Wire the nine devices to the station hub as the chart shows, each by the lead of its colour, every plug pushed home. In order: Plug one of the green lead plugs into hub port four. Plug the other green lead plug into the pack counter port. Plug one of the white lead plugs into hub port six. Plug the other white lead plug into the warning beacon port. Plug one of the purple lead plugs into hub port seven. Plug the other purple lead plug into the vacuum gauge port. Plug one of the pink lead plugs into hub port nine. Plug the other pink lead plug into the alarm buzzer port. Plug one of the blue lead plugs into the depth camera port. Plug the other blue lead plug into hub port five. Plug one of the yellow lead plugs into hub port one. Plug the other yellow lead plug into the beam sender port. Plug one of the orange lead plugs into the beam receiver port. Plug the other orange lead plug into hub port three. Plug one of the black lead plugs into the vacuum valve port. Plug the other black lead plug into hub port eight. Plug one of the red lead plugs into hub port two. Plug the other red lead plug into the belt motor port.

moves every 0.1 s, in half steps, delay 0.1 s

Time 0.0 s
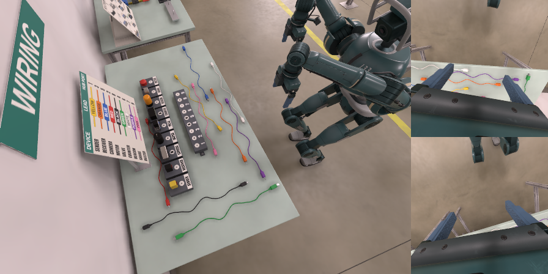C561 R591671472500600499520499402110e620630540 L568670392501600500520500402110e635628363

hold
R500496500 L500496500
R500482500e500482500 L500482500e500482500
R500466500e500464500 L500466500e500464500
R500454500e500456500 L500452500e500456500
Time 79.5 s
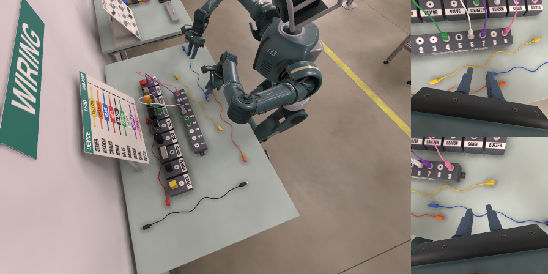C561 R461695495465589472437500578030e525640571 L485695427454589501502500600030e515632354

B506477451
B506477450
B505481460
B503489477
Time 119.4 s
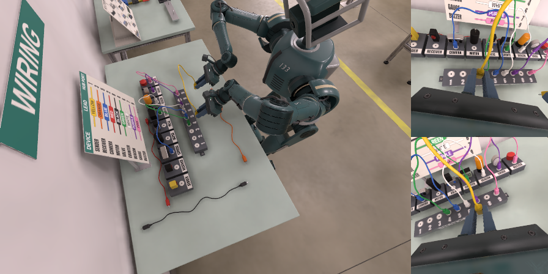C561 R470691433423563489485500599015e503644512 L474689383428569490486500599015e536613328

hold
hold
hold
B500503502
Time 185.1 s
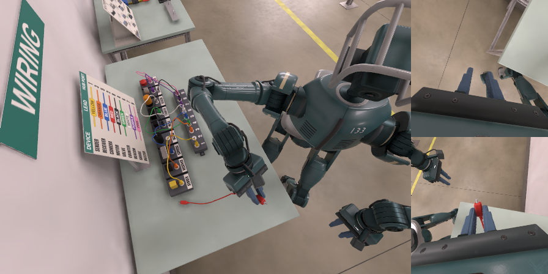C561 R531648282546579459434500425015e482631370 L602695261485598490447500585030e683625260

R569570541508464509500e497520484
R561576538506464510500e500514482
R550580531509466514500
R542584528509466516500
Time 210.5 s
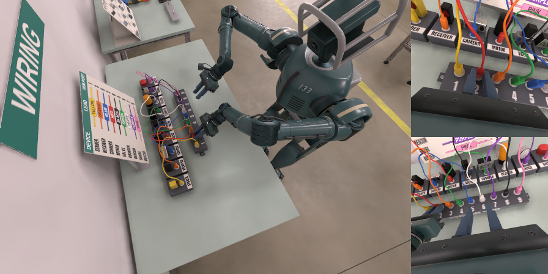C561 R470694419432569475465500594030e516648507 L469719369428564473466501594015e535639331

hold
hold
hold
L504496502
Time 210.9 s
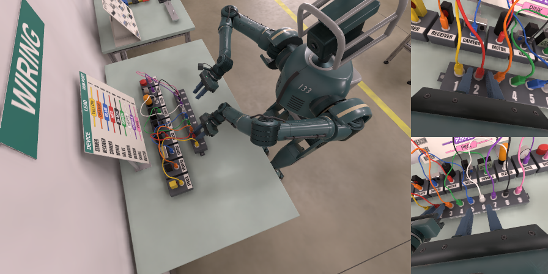C561 R470694419432569475465500594030e516648507 L469719369428564473466502594030e535639331

L518484506
R503500500500500500504 L535470510502502499504
R508500501502496496500 L552460503503504495500
R517500501504490492510 L566454494504508489511e525444461
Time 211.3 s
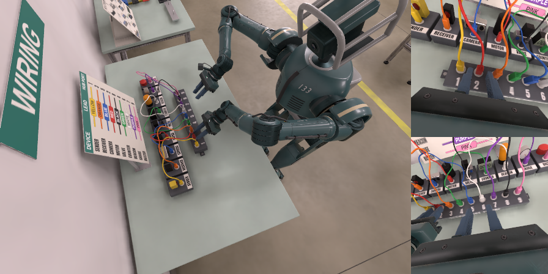C561 R471694419433570475465500594034e517648507 L474714371429565474467501594034e537633328

R525500502505484488500 L574454476504514483500e538438439
R532502504507480484509 L578460463506520479509e551442421
R537502503510478481500 L579464454505522475500
R539502503512478480509 L581464453505524472509
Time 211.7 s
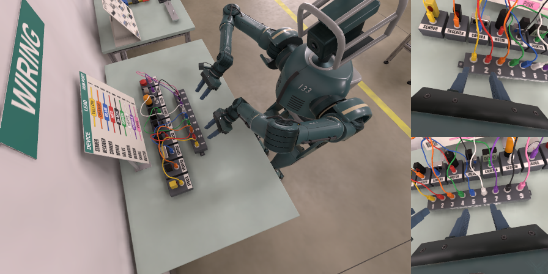C561 R477695420444577471453500588051e520647510 L491705365435575485478501598051e548620312

R538502505512478480500 L578464453504522473500
R535502504511478483505 L575466452502522475505
R528502502511482485500 L563472460502518477500e571472445
R523502502509486489500 L548480470501514483500
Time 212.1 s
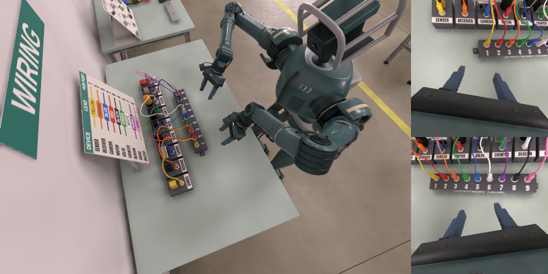C561 R485695421460587470439500579064e521646510 L507697355449586497495500600065e564613296

L525490484499508490500
R504500499500498497500
R500500500
hold
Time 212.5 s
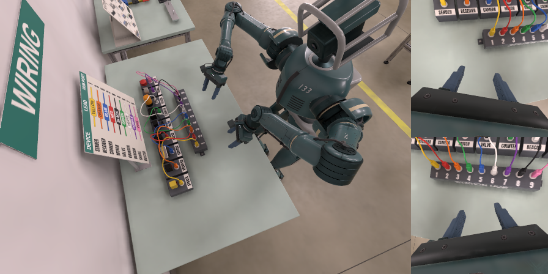C561 R487695421465589470435500576064e520646510 L512695353454589500500500600065e568612294

hold
hold
hold
hold
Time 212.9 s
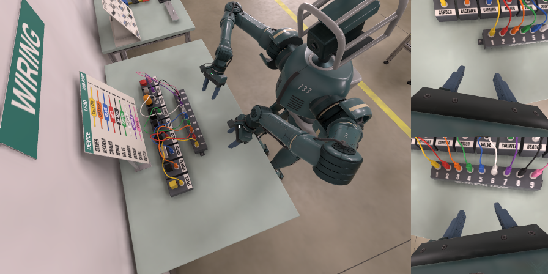C561 R487695421465589470436500576064e520646510 L512695352454589500500500600065e568612294

hold
hold
hold
hold
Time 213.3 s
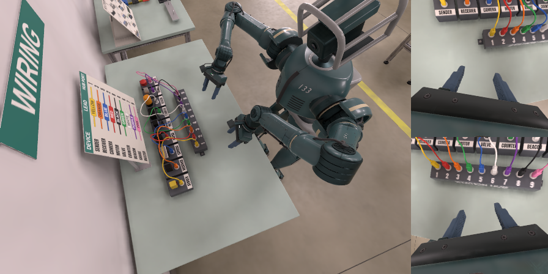C561 R487695421465589470436500576064e520646510 L512695352454589500500500600065e568612294

done
